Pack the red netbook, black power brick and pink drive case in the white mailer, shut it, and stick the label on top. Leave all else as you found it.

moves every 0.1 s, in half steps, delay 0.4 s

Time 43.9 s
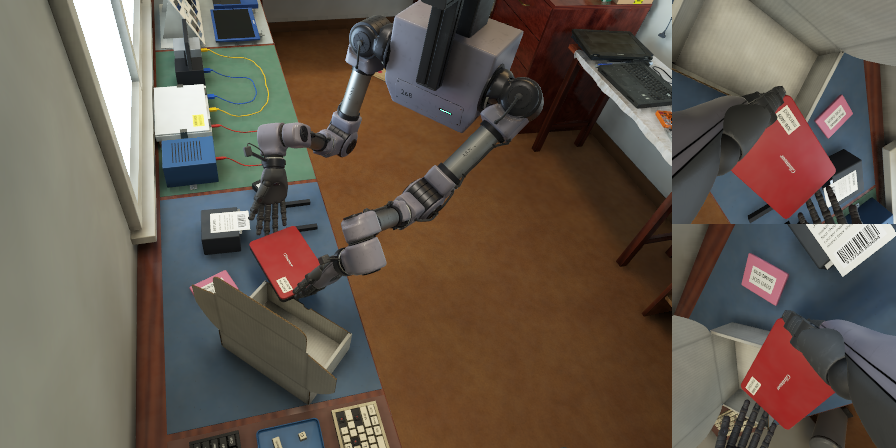C549 R475747471533510406471596500028t555604574i530642598m505651605r480643600l456621587e518757568 L494748439436525573507408538027t555396574i530357597m505351606r480359601l456379587e571733481

Rm505492507r496490509 Lm506509508r495510508
Rm505492507r496490509 Lm506509508r494509508
Rm505492507r496490509 Lm507509508r494509508
Rm505492507r496491508 Lm507509508r494509508
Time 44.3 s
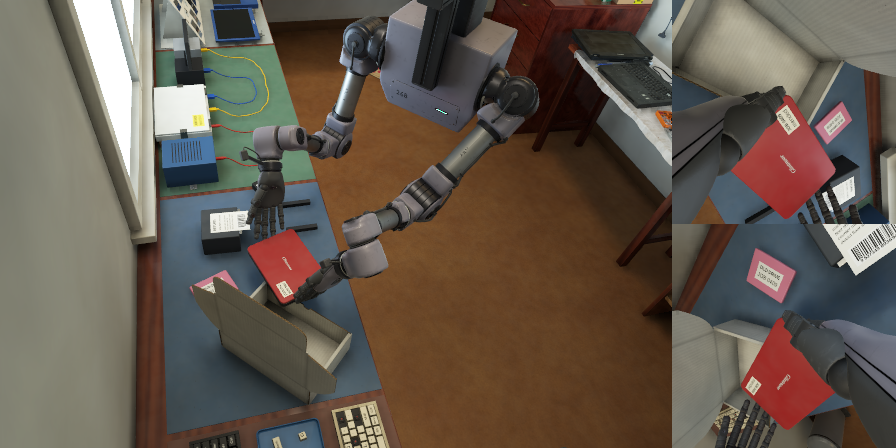C549 R474747469536510407471596499028t555604574i530642598m505651605r480643600l456621587e515757567 L494748437434525571506408538027t555396574i530357597m505351606r480359601l456379587e571733481

Rm505492507r496491508 Lm507509508r494510508
Rm505492507r496490509 Lm507509508r494510508
Rm505493507r496490509 Lm507509508r494510508
Rm505493508r496490509 Lm507509508r494509508
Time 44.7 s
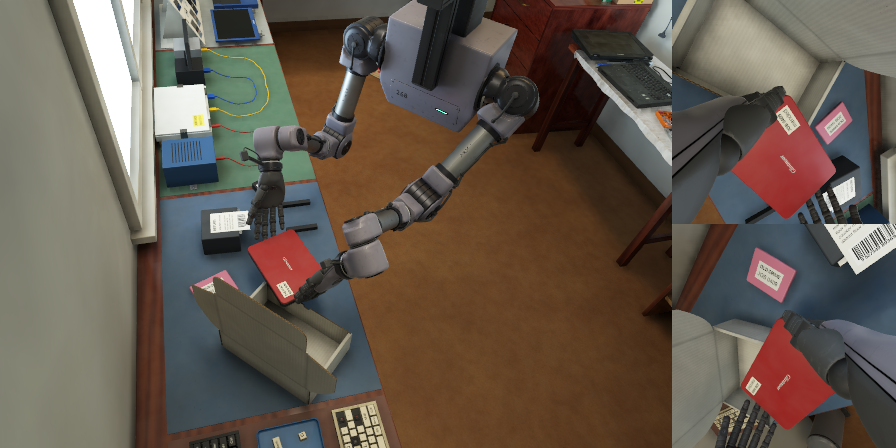C549 R475747469536510407471596499028t555604574i530642598m505651605r480643600l456621587e516757567 L495748437434525571506408538027t555396574i530357597m505351606r480358601l456379587e571733481

Rm505493508r496490509 Lm507509508r494509508
Rm505492508r496490509 Lm507509508r494509508
Rm505492508r496490509 Lm507509508r494509508
R506494479494496497500m505492507r496490509 L492498503507498505500m507509508r494509508
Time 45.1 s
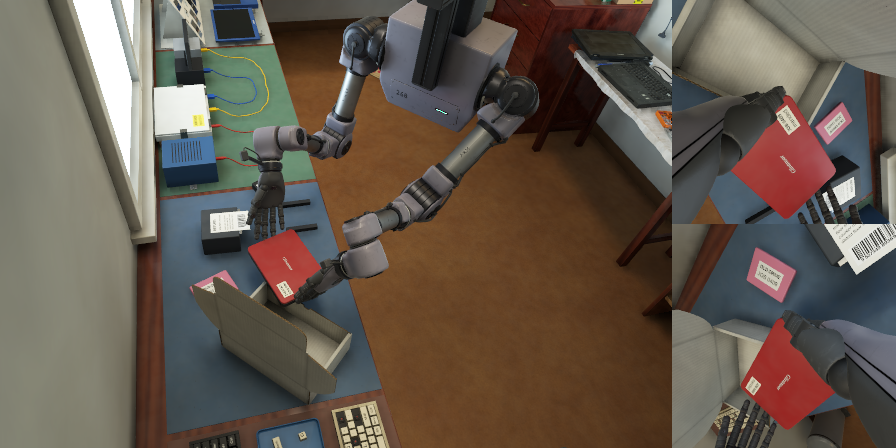C549 R475747469536510407471596499028t555604574i530642598m505651604r480643600l456621587e516757567 L495748437434525571506408538027t555396574i530357597m505351606r480359601l456379587e571733481

R504496461496492498500m505492507r496491508 L495498492504494504500m507509508r494510508
R504496441498490500500m505492508r496490508 L496500480500492502500m507509508r494510508
R506498425502488504500m505492507r496491508 L495502472498488500500m507509508r494510508
R509500415507486507500m505492508r496491509 L493504471496486496500m507509508r494509508
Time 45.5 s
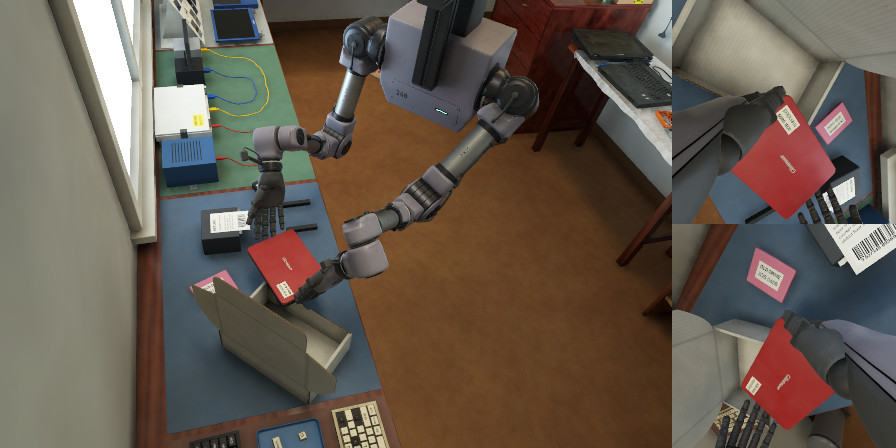C549 R475747469536510407471596499028t555604574i530642598m505651605r480643600l456621587e515757566 L495748437434525571506408538027t555396574i530357597m505351606r480359601l456379587e571733481

R512502412509484509500m505492508r496491509 L491504471493486495500m507509508r494509508
R514504412511484511500m505492508r496490509 L487506471491486495500m507509508r494509508
R516506412513484513500m505491508r496489509 L485508473489486493500m507509508r494510508
R518506411514484515500m505491508r496489509 L485508473489486491500m507509508r494510508
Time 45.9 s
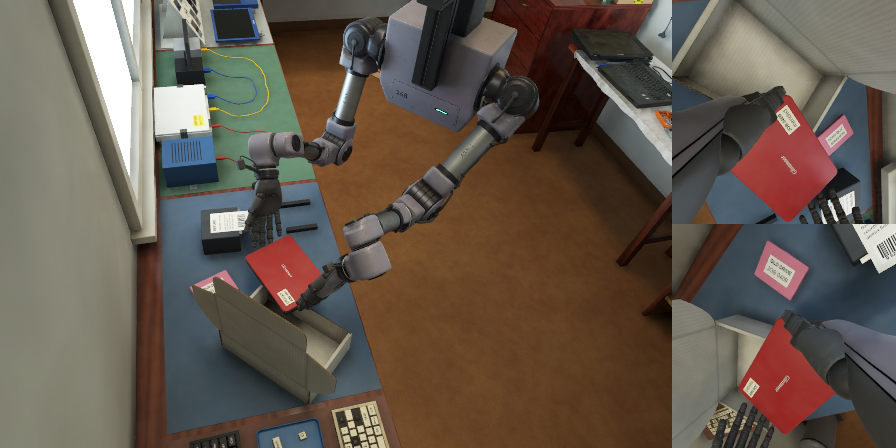C549 R475748458542518411466594503028t555604574i530642598m505651605r480643599l456621587e517753548 L495750430429530564500410543027t555396574i530357597m505351606r480359601l456379587e571732479

R521508413514486517500m505491508r496490509 L485508471491486491500m507509508r494510508
R523510415514486517500m505492508r496490509 L483510470491484491500m507510508r494510508
R523510417512484515500m505492508r496490509 L485510470491484493500m508510508r493510508
R519510419509484513500m505491508r496489510 L483508470493486495500m508509508r493510509
